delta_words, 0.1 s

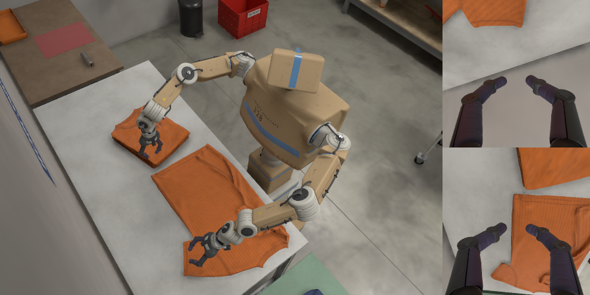R -278 1333 905, -4 100 -4, 80 5 60, 30, tips 0 -24 146, 0 23 147. L -77 1352 450, -64 77 -7, 11 0 -99, 30, tips 0 23 146, 0 -23 147. Base. Camera 1558, 2 82 58, 100 -3 0

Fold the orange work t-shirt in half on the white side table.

R down 2 open 1i500500500 L down 2 tipaway 0 open 1t500500500i500500500 B500500500
